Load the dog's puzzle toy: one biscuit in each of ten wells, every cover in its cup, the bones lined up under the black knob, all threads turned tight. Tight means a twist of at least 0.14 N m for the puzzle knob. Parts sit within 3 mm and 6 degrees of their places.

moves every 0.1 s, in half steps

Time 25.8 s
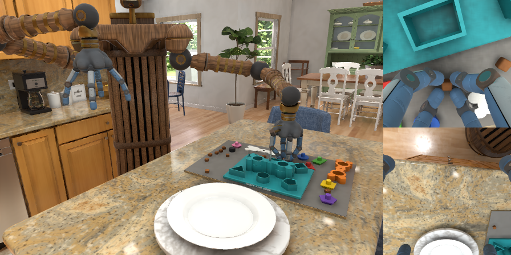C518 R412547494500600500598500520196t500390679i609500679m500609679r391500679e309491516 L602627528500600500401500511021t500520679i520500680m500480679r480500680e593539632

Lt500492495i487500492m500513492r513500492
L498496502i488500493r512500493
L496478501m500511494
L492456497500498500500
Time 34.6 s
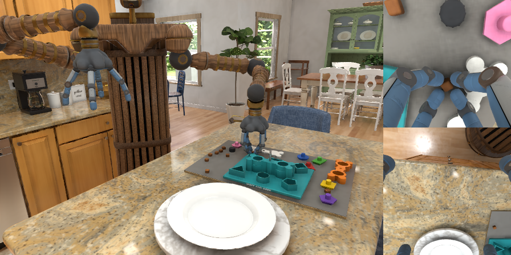C518 R412547494500600500598500520196t500390679i609500679m500609679r391500679e309491516 L572627551500600500457500590021t500521679i521500678m500480678r479500678e591537653

L496502501m500503501
Lt500495500i495500500m500505500r504500500
Lt500494500i494500500m500506500r505500500
Lt500499500m500501500r505500500
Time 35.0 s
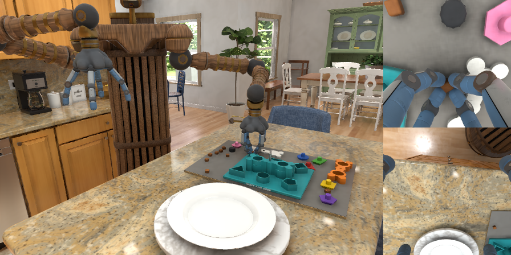C518 R412547494500600500598500520196t500390679i609500679m500609679r391500679e309491516 L572627551500600500457500590014t500516680i517500680m500483680r483500679e591537653

Lt500498498i498500498m500503498r501500499
L497496504t500494496i494500496m500508495r506500496
L498482502t500491495i490500493m500513493r510500493
L497464495500498500500t500490495i488500493m501514493r512500493
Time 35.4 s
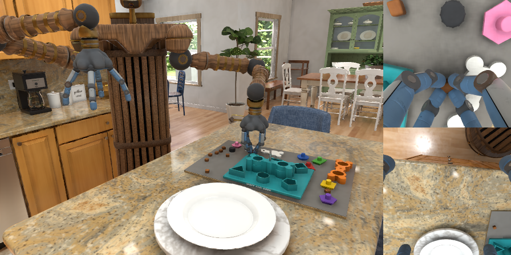C518 R412547494500600500598500520196t500390679i609500679m500609679r391500679e309491516 L572625551500600500457500590012t500516679i516500678m499484679r484500678e591536653

L492454478500486500500
L487454459500474500500i489501494r511499494
L485462448500468500500e510492437
L485472446500466500500
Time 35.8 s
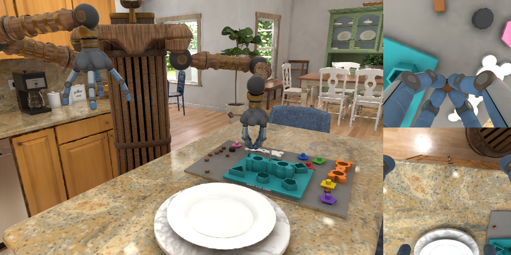C518 R412547494500600500598500520196t500390679i609500679m500609679r391500679e309491516 L569616542500600500440500580012t500515679i516500678m499484679r484500678e593533645

L487478449500466500500
L485482450500466500500
L485486450500466500500
L485494450498468500500
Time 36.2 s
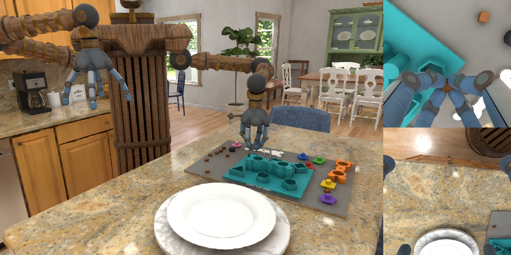C518 R412547494500600500598500520196t500390679i609500679m500609679r391500679e309491516 L567613530499600500422499562012t500515679i516500678m499484679r484500678e594534633

L489506459498478500500e496510444
L491516472500488500500
L494520487498494500500
L496518499
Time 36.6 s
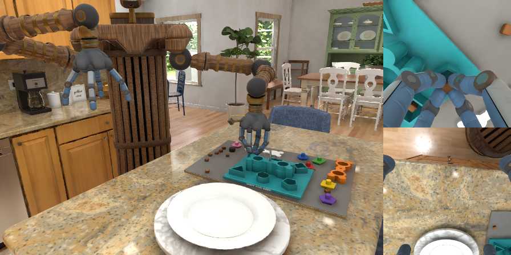C518 R412547494500600500598500520196t500390679i609500679m500609679r391500679e309491516 L566616524499600500416500555012t500515679i516500678m499484679r484500678e593536626

L497508504
L497500504500500498500
L498498502
hold
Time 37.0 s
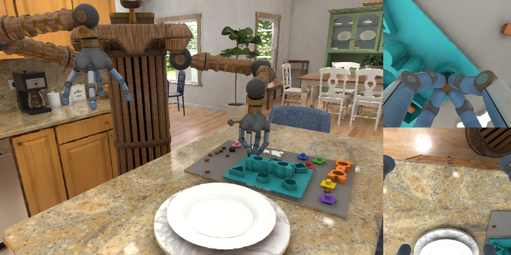C518 R412547494500600500598500520196t500390679i609500679m500609679r391500679e309491516 L566617525500600500416500555012t500515679i516500678m499484679r484500678e593537626

Lt500494497i492501496m501510495r508499496
Lt500498499i497500499m500503498r503500499
Lt500501500i501500500m500499500r499500500
Lt500501500i501500500m500499500r499500500
Lt500502500i502500500m500498500r498500500
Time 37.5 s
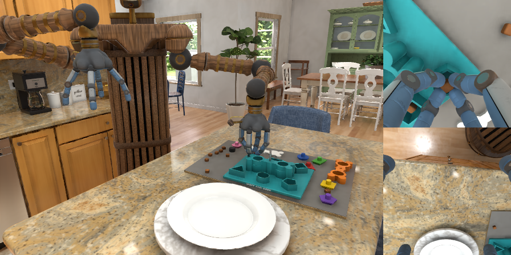C518 R412547494500600500598500520196t500390679i609500679m500609679r391500679e309491516 L566617525500600500416500555015t500517679i517500679m499482680r482500679e593537626

Lt500502499i502500499r498500499
Lt500502499i502500499m500498499r498500499
Lt500502500m500498500
L497496504t500503501i503500501m500497500r498500501
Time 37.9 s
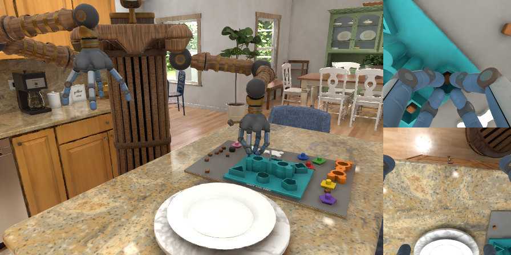C518 R412547494500600500598500520196t500390679i609500679m500609679r391500679e309491516 L566617525500600500416500555019t500520679i519500678m499480679r480500678e593537626

L495476505t500504500i504500501m501496500r496500501
L492456511500504500500
L477456534500516500500e503478515
L461466560500530500500e504480535
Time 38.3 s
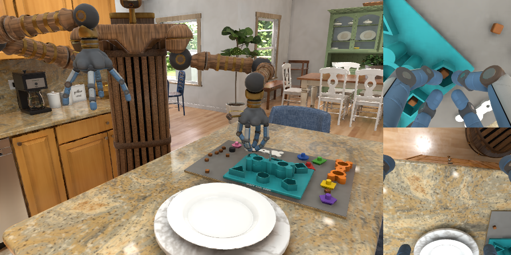C518 R412547494500600500598500520196t500390679i609500679m500609679r391500679e309491516 L564610528500600500419500559027t500523679i523500679m500477679r477500679e594533629

L454478573500536500500e502490545
L452490575500536500500e500496545
L452498575502538500500e500498545
L452500573502538502500e497500540
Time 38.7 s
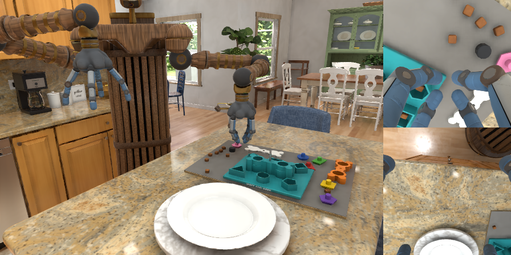C518 R412547494500600500598500520196t500390679i609500679m500609679r391500679e309491516 L554607544501600499439501579027t500523679i523500679m500477679r476500679e594530641

L452502573502536502500e496498542
L452506575502538500500
L452510575502538500500
L455514569502534500500
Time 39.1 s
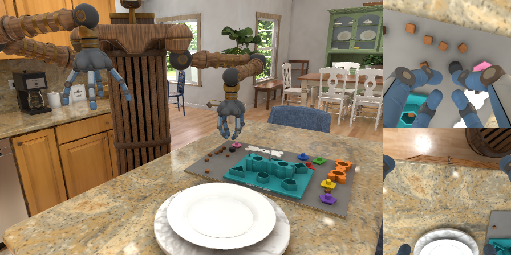C518 R412547494500600500598500520196t500390679i609500679m500609679r391500679e309491516 L544609559500600499464501593027t500523679i523500679m500477679r476500679e592529652

L461518556502524500500
L472520542500514502500
L484512523500506502500
L494504509502502500500
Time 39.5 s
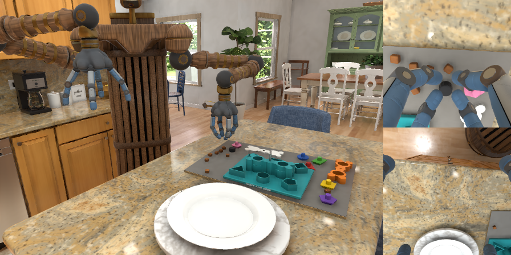C518 R412547494500600500598500520196t500390679i609500679m500609679r391500679e309491516 L538613569500600499476501597027t500523679i523500679m500477679r476500679e591532659

L498500502
hold
L498502502
L497524504e499514492
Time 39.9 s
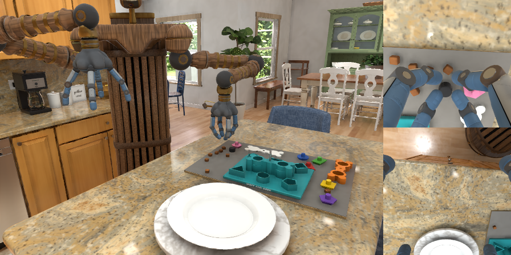C518 R412547494500600500598500520196t500390679i609500679m500609679r391500679e309491516 L538613569500600500476500597027t500523679i523500679m500477679r476500679e591532658

L497548504t500498500i499500500m500502500r502500500e499528496
L497558504t500497499i495500498m500505498r504500498e497536495
L498554502t500499500i499500500m500501500r502500500e497536495
L498538502t500498499i496500498m500503498r503500498e498526491
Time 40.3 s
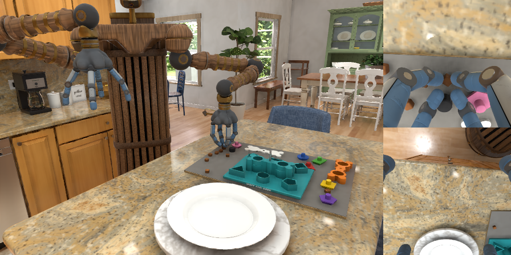C518 R412547494500600500598500520196t500390679i609500679m500609679r391500679e309491516 L538624569499600500476500597022t500521678i521500678m500479678r479500678e590538658

L495518503t500499501i499500501m500501501r500500501e499514494
L498506502t500497501i497500501m500503501r503500501e501504494
L498502502t500497501i497500501
Lt500495500i495500500m500505500r504500500
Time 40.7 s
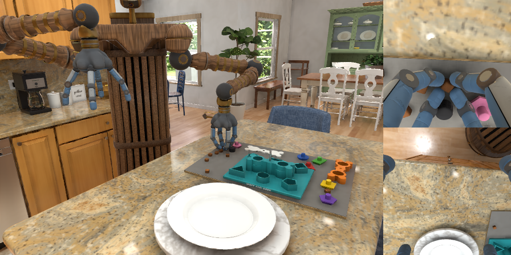C518 R412547494500600500598500520196t500390679i609500679m500609679r391500679e309491516 L538627569500600500476500597019t500519679i519500679m500481679r480500679e590539658

Lt500495500i494500500m500505500r505500500
Lt500499500i494500500m500503500r505500500
Lt500497498i496500497m500504497r504500497
L498498502t500494496i492500494m500509494r508500494
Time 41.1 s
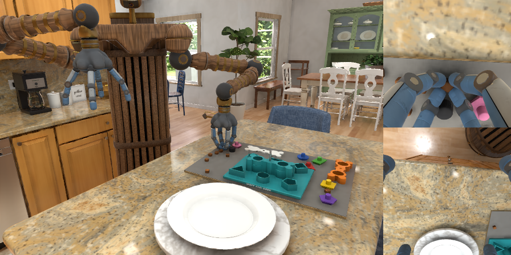C518 R412547494500600500598500520196t500390679i609500679m500609679r391500679e309491516 L538627569500600500476500597014t500517680i516500680m500483680r483500680e590539658

L498482500t500491495i488500492m500513492r512500492
L497462493
L500450467500510500500m500511494r511500494
L503446438500522500500
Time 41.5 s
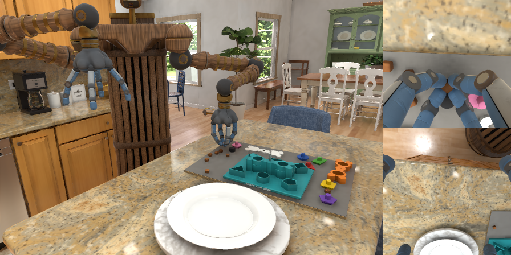C518 R412547494500600500598500520196t500390679i609500679m500609679r391500679e309491516 L538620566500600500479500598012t500516679i515500679m500484678r483500678e591536655

L505454416500528500500
L505464405500530500500
L504470403500532500500e507480396
L505474403498534500500e500480398
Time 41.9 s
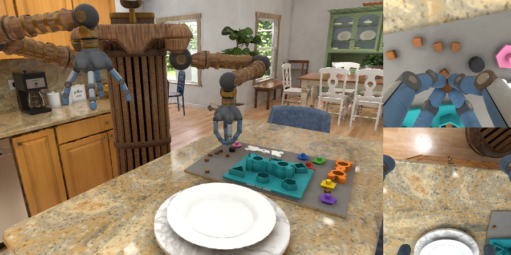C518 R412547494500600500598500520196t500390679i609500679m500609679r391500679e309491516 L540612546499600501501499600012t500516679i515500679m500484678r483500678e594530634

L505480403498534500500e499486408
L506484403498532500500e493492407
L506488401498532500500e488498408
L506490399498534500500e484502410
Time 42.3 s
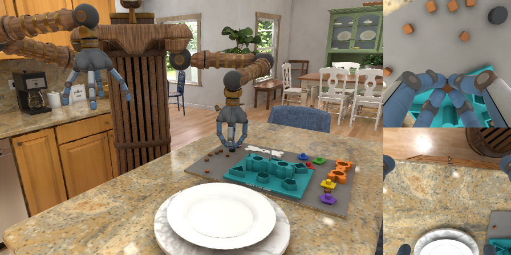C518 R412547494500600500598500520196t500390679i609500679m500609679r391500679e309491516 L542608524499600501527499596012t500516679i515500679m500484678r484500678e593526614

L506496401498534498500e478502407
L505500403498534498500e476502410
L507510406496532499500e473510416
L505520416496526499500
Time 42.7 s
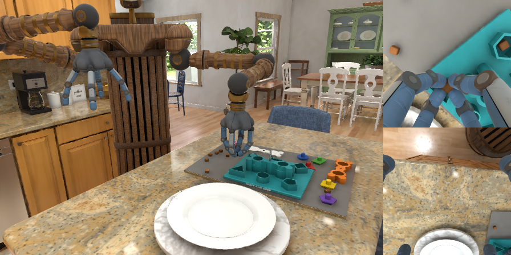C518 R412547494500600500598500520196t500390679i609500679m500609679r391500679e309491516 L543609502499600501550499586012t500516679i515500679m500484678r484500678e588526596

L502530443498514500500
L501536472
L499530492496500497500
L498520502
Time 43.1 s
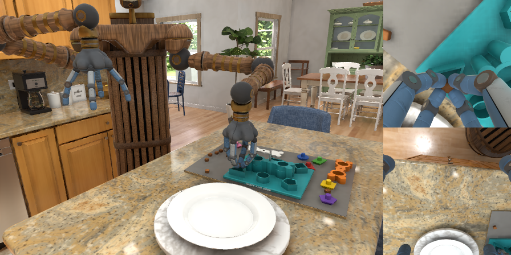C518 R412547494500600500598500520196t500390679i609500679m500609679r391500679e309491516 L544616493499600501556500583012t500516679i515500679m500484678r484500678e585531589

L497510504
hold
L498500502500500500500
Li488499493m499511494r510501494
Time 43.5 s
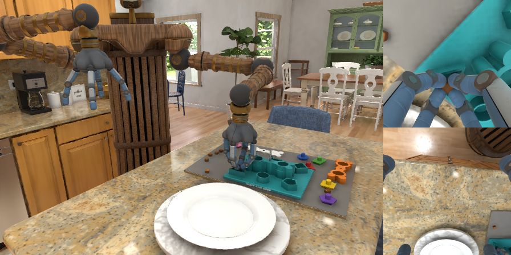C518 R412547494500600500598500520196t500390679i609500679m500609679r391500679e309491516 L544617493500600500556500583012t500516679i515500679m500484678r484500678e585532589

hold
hold
L499498504t500494497i491500495m499508496r508501496
Lt500498499i497500499m500503499r503500499
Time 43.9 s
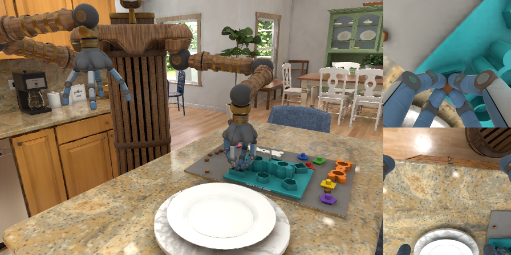C518 R412547494500600500598500520196t500390679i609500679m500609679r391500679e309491516 L544617493500600500556500583012t500516679i515500678m500484678r483500678e585532589

Lt500501500i501500500m500499500r499500500
Lt500501500i501500500m500499500
Lt500502499i502500499m500498499r498500499
Lt500502500i502500500
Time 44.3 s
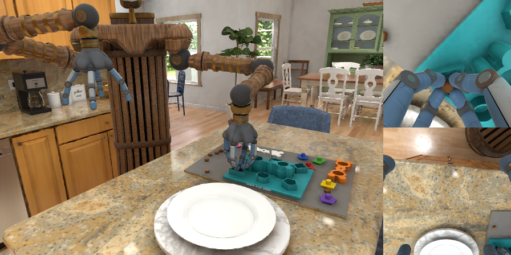C518 R412547494500600500598500520196t500390679i609500679m500609679r391500679e309491516 L545617493500600500556500583016t500518679i517500678m500482678r481500678e585532589

Lt500502500i502500500m500498500r498500500
Li502500500r499500500
L496494501t500503500i504500500m500497501r498500501
L493480503t500504500i505500500m500496500r496500501
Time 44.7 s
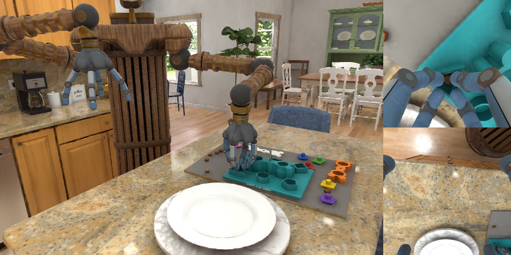C518 R412547494500600500598500520196t500390679i609500679m500609679r391500679e309491516 L544616493500600500556500583022t500521679i520500678m500480679r479500678e585531589

L485466505500504500500m500496500e498484491
L458466517500514500500e495482485
L430474528500524500500e493490482
L414486535500532500500e490500478
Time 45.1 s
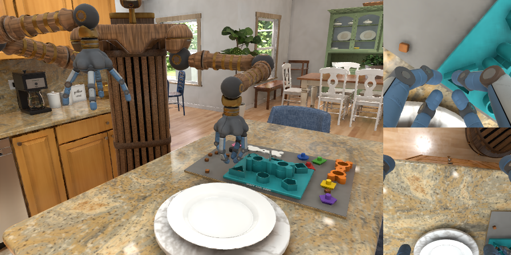C518 R412547494500600500598500520196t500390679i609500679m500609679r391500679e309491516 L534610497500600500566500575027t500523679i524500679m500476679r476500679e585527588

L414494535500534500500e490502478
L417502534500532500500
L421508532502528500500
L438512525502520500500
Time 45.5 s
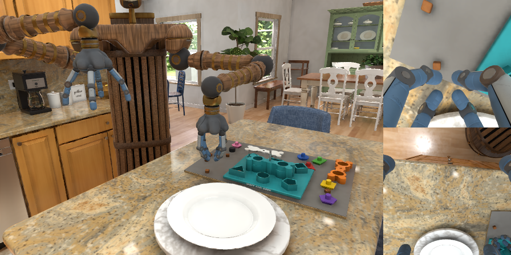C518 R412547494500600500598500520196t500390679i609500679m500609679r391500679e309491516 L517611504500600500582500558027t500523679i524500679m500476679r476500679e583528584

L458512517500512502500
L478508510
hold
hold
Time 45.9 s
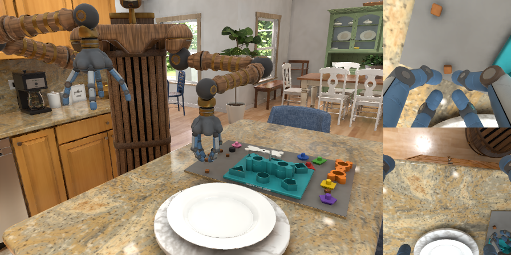C518 R412547494500600500598500520196t500390679i609500679m500609679r391500679e309491516 L513613505499600500584501555027t500523679i524500679m500476679r476500679e582529583

hold
L498524502
L498550502e493526493
L498560502
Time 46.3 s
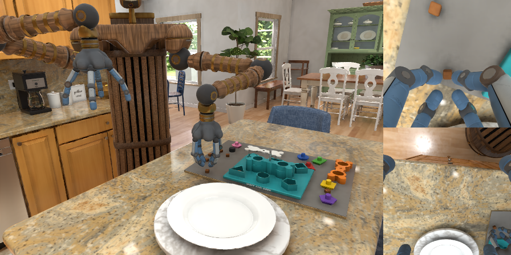C518 R412547494500600500598500520196t500390679i609500679m500609679r391500679e309491516 L513620505499600500583500555027t500523679i524500679m500476679r476500679e582532583

L498556502
L497540504
L498518502t500497500i498500500m500502500r503500500
L498506502t500495500i496500500m500504500r505500500
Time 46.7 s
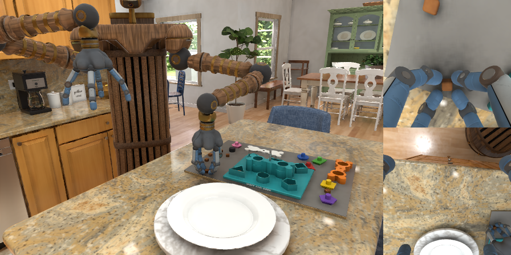C518 R412547494500600500598500520196t500390679i609500679m500609679r391500679e309490516 L513627505499600500583501555025t500522679i523500679m500477679r477500679e581537583

Lt500495500i495500500m500504500r505500500
Lt500495500i495500500m500505500r506500500
Lt500500499i500501500m500500499r506500500
Lt500498499i497501499m500503499r503500499
